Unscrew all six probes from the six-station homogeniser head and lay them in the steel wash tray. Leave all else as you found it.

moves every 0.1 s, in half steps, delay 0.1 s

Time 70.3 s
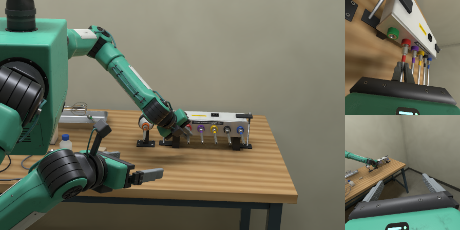C519 R487625530559525577579501439110e381670490 L522695747557559557572430500009e431615771

L497494497499500490500
hold
hold
L497494497500500500510
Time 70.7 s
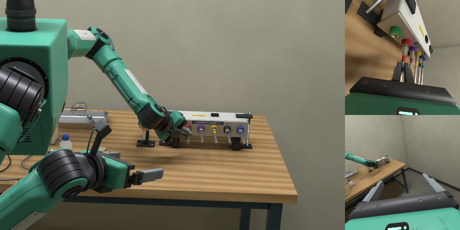C519 R487625530559525577579501439110e381670490 L522695747564552557564423500009e430616771

L497494499501498502508
L496496499501498516500
L498498501500500532500
L498498501499502538500
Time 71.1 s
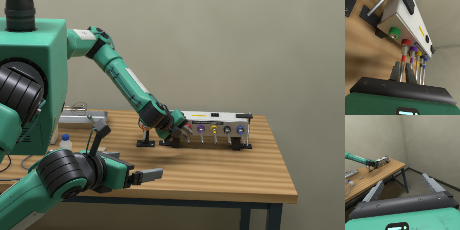C519 R487625530559525577579501439110e381670490 L521694747557559557572431500017e431615771

L497500499500500540500
L496500499500500540500
L497498499500500540500
L497498499500500540500
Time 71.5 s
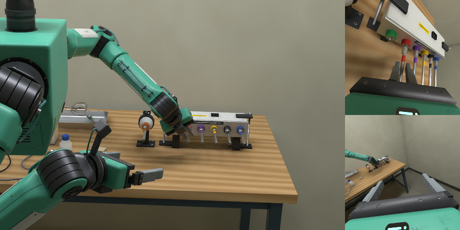C519 R487625530559525577579501439110e381670490 L521694747538573557589454500017e436614770

L497500499501500542500e541492489
L497500499500500540500
L496498499500500540500
L496498499500500540500
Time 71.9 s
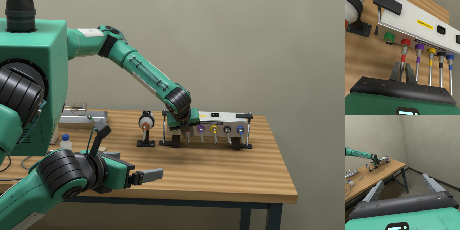C519 R487625530559525577579501439110e382670489 L521695747518580557598478500017e442613768

L497498499501500537495
L504498499502500525500
L508498499
L509502501500500500500
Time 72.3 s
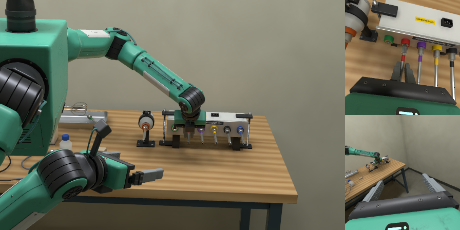C519 R487625530559525577579501439110e382670489 L521695747499582557600501500014e450614764

L507510502
L506516500
L504518501
L492512501
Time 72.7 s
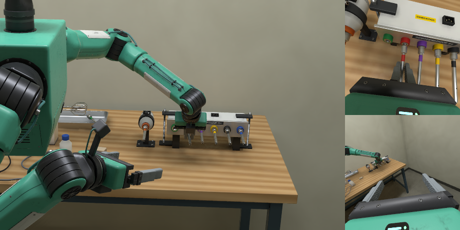C519 R487625530559525577579501439110e382670489 L522697747500582557600501500012e451615764

L475500502499500498497
L477490499
L487484500
L496482499500500500497
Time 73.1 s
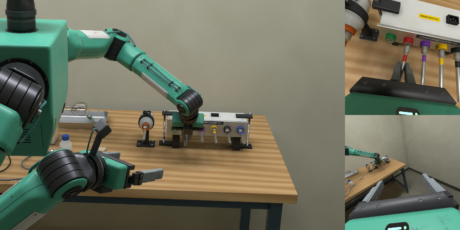C519 R487625530559525577579501439110e381670490 L519697747500582557600500499012e449615765

L498482501
L502488499
L506494500
hold
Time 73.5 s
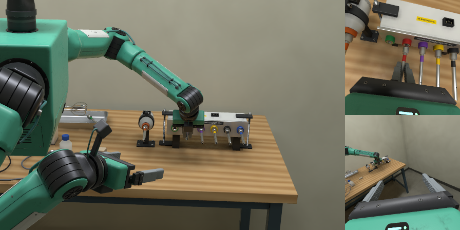C519 R487625530559525577579501439110e381670490 L520695747501582557600500499010e448614765

L500496500
hold
L498496501500498500495
L498496501502500499495
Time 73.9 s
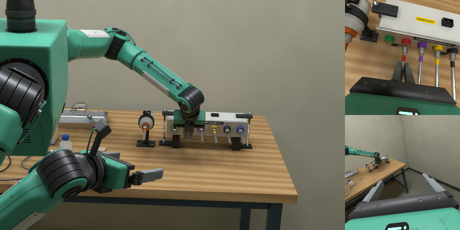C519 R487625530559525577579501439110e381670489 L521695747500582557600500500009e449614765

L498498501502500499495
hold
L497496499499500492500
L499496498500500475500
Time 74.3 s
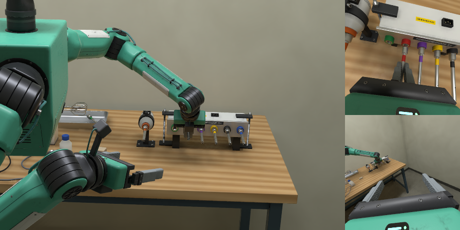C519 R487625530559525577579501439110e382670489 L521695747502582557600498499009e448614765

L500496500499498465500
L500496500500498460500
L497496499500500460500
L499496498500500460500
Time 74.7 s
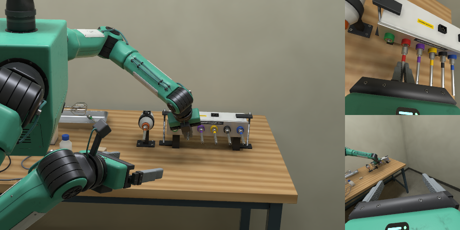C519 R487625530559525577579501439110e382670489 L521695747524579557596471499009e440614768

L499496498500498460500
L499494498500498460500
L499494496500500460500e475498508
L499494496500500460500
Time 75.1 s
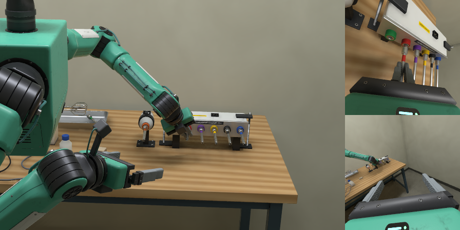C519 R487625530559525577579501439110e382670489 L521695747543570557585448500009e435614770

L499494496502498460500
L499494496502498460500
L497494497500500468500
L495498497499500484500
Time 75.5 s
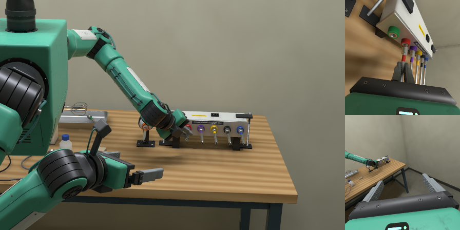C519 R487625530559525577579501439110e382670490 L522694747562554557565424500009e431616771

hold
hold
hold
L497488490501500504500
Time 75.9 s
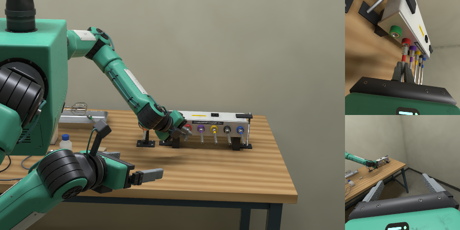C519 R487625530559525577579501439110e382670489 L521694747563552557564423500009e430616771

L497478484502498508500
L494466487502496514500
L492458494501494523500
L489446497501494529500
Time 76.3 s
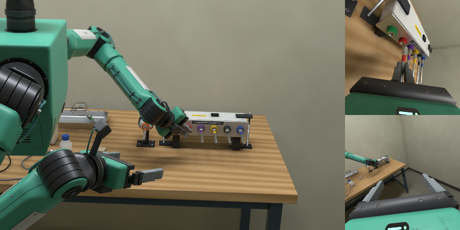C519 R487625530559525577579501439110e382670489 L521688744556558559571430501009e431614771

L485438499503494535500
L480434502504492539500
L474434510502490539500
L454440527501488537500
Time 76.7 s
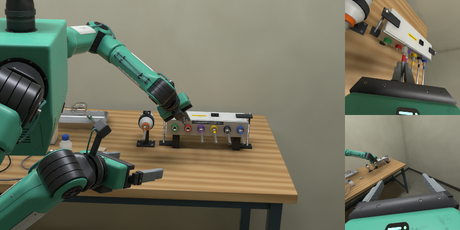C519 R487625530559525577579501439110e382670490 L518677745539568562585448504009e432611771

L435452546500488534500
L417472564500488525500
L410488575499488517500
L407500578500488513500
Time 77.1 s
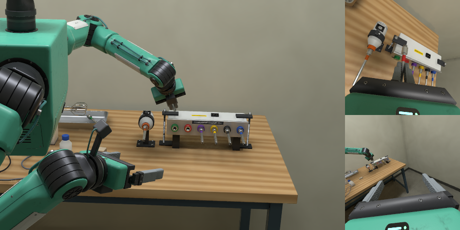C519 R487625530559525577579501439110e381670490 L502669757516575564594468513009e419603774

L407502578499488511500
L409504577499488511500
L409502577499488511500
L409502577499488511500e415472496
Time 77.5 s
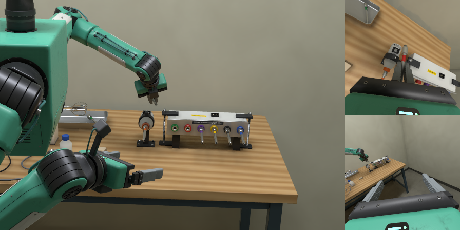C519 R487625530559525577579501439110e382670489 L485670772506577564595475520009e405598775

L409502577499490511500e415474489
L408502575499490511500e418476486
L407502576497488511500
L408502575499488511500
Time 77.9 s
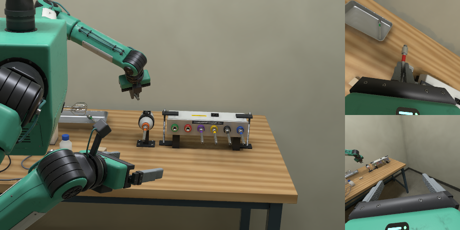C519 R487625530559525577579501439110e382670489 L463671790494578563594484529009e383591772

L408502575499490511500
L410500575499490511500
L408502575499488511500
L410506573499488511500e457484482
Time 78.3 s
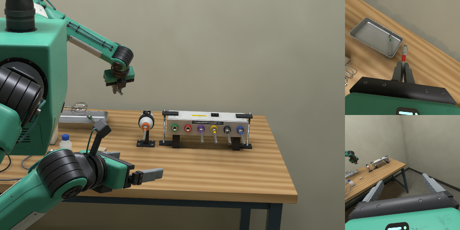C519 R487625530559525577579501439110e382670489 L447672804484577561593491536009e374587769

L412514572497490509500
L415528571496488508500
L420544565497488505500
L430560556497490503500e508506504
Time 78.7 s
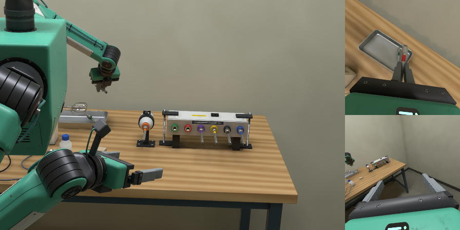C519 R487625530559525577579501439110e382670490 L426678821473578557589498545009e368583766

L441572546496490501500e520516510
L458572532496490499500e525522513
L469564522497492499500
L479550513497496499500
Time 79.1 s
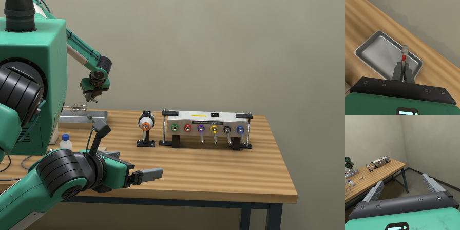C519 R487625530559525577579501439110e382670489 L416693829469579553586500551009e372587768

L487534506497498499500
L492516502
hold
hold
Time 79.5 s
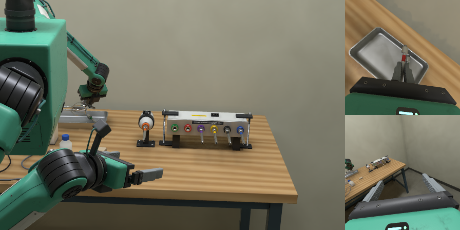C519 R487625530559525577579501439110e382670489 L414699831469580552586500552009e375588770

hold
hold
hold
L501496497
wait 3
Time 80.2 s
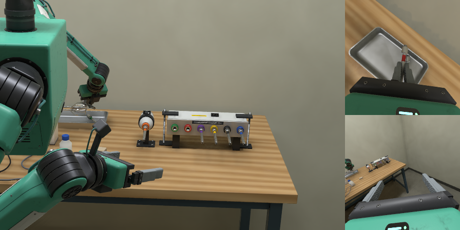C519 R487625530559525577579501439110e382670489 L415698831469580552586500552009e375588770

L494508500
L486522502
L482534504
L484538503500498500500
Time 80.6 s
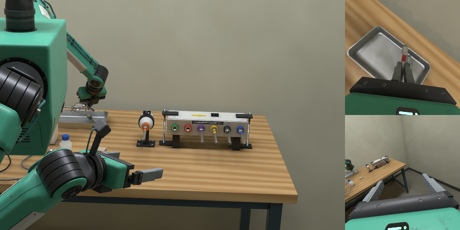C519 R487625530559525577579501439110e382670489 L412703831469580552586500552009e377589770

L490538501
L496536499
L499532498
L499524498
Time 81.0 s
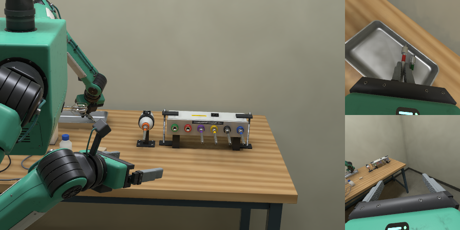C519 R487625530559525577579501439110e382670489 L411711832469580551585500552009e384591772

L497516499
L497510499500500500510
L499504498500500500506
hold
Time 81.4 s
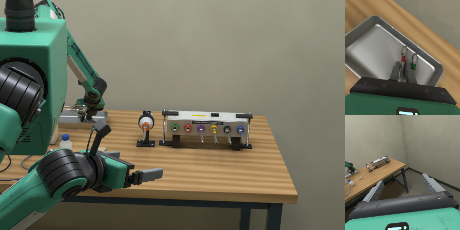C519 R487625530559525577579501439110e382670489 L411714832469580551585500552015e386593773

L499498496
hold
hold
hold
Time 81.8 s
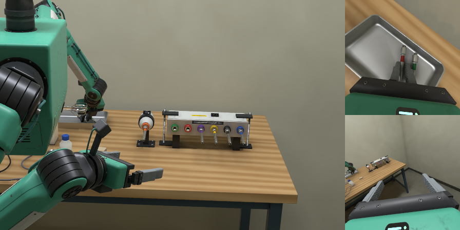C519 R487625530559525577579501439110e382670489 L411714832469580551585500552015e386593773

L499480498e480498496
L501462497
L505442494502500499500
L510430491503504501513
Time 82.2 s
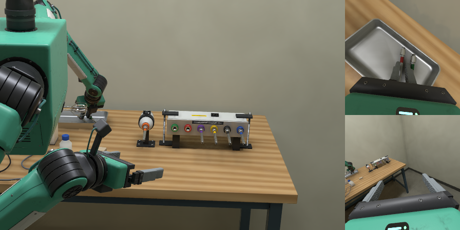C519 R487625530559525577579501439110e382670490 L412709832469580551585500552015e383592772

L524416484503508501500
L543412476505510503518e455482483
L559416467506512500500e469488487
L571426459506514498508e481490491
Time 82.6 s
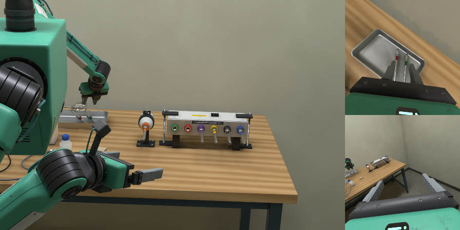C519 R487625530559525577579501439110e382670489 L420691827472578556589499546039e372586768

L580440449505514496500e497498499
L587452443505514494507e512504505
L590464440502512493500e519510509
L591472437502512493506e525514511
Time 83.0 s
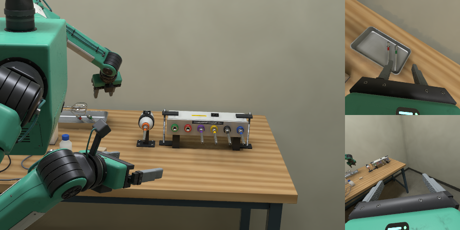C519 R487625530559525577579501439110e382670490 L438680816480577560593495537054e372586768

L591476436501510491500
L591478436501510491506
L591478436501510491500
L591478436501512491506
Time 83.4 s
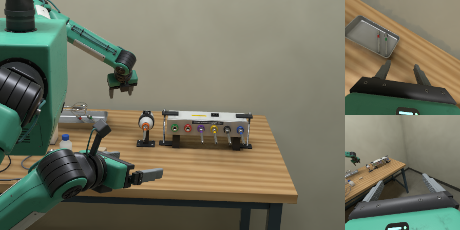C519 R487625530559525577579501439110e382670489 L457676803489578562595489530066e381590771

L591478436501512489500
L591476436501510489507
L590476434501510491500
L590478434501512491506
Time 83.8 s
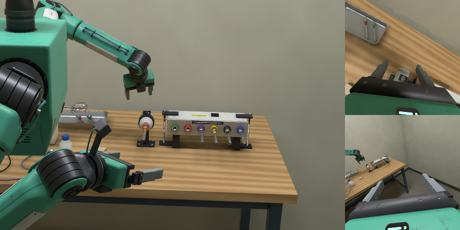C519 R487625530559525577579501439110e382670489 L474672791499577563596482524079e389593774

L591478436501512489500
L589478436501510489506
L589476436501510491500
L589476436501510491506
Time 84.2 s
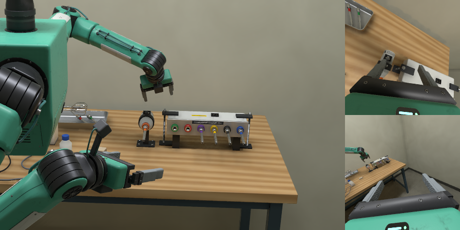C519 R487625530559525577579501439110e382670489 L496667776510577564596475515091e408599775

L590478434501512489500
L590476434501512489506e584512492
L591478436501510489500
L589480438501510489506
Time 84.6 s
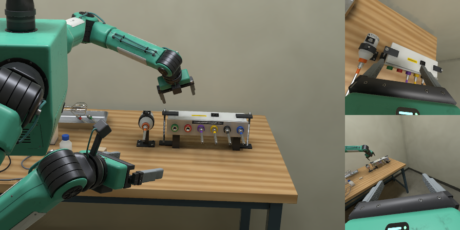C519 R487625530559525577579501439110e382670489 L516662763521575563594468507103e426602774

L588504441501512489500
L587528449500512485500
L570558469498508486500
L551576488496506487500
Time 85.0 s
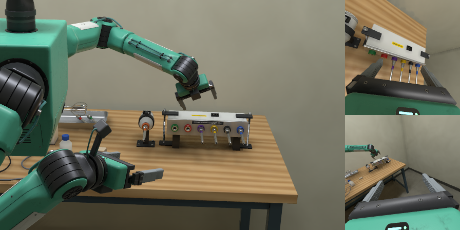C519 R487625530559525577579501439110e382670489 L533666753530573561592461501109e438606770

L530578501494504489500
L516570505495502491500
L508552506498502492500
L506536505498502494500
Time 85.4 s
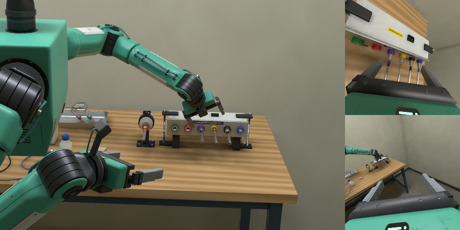C519 R487625530559525577579501439110e382670489 L539682753537572558589454500109e444613767

L501518502
hold
hold
L498498501
L501500502499500498500
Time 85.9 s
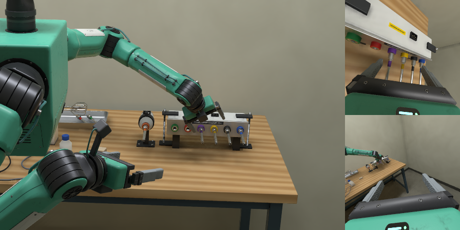C519 R487625530559525577579501439110e382670489 L540685754538572558588453500109e444613767

L506512513500500494500
L512522525498500488500
L517522528498500488500
L519514521500500487500
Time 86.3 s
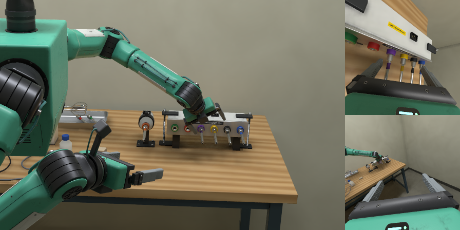C519 R487625530559525577579501439110e382670489 L542688757542570557586448500109e443615767

L524502509501500489500
L525492500499500490500e517500493
L530484497501502489500
L538478494500502487500
